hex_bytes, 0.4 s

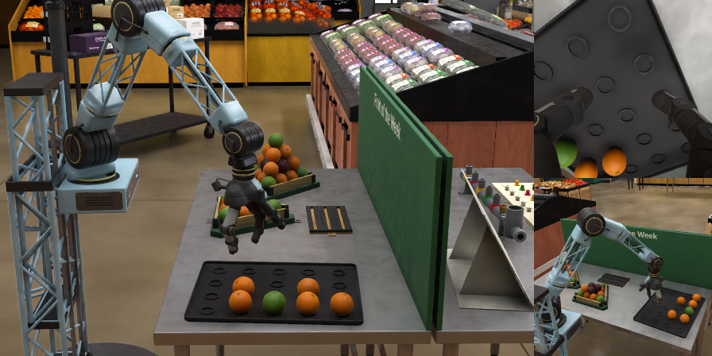R -64 733 1897, 0 100 1, 60 0 80, 68, tips 0 -47 176, 30 124 157, 0 44 178, -30 125 157. Base. Camera 845, 0 28 96, 100 1 0

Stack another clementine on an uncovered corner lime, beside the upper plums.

5994CE85F8028067758CE800800800800800800800800800800800800800800800
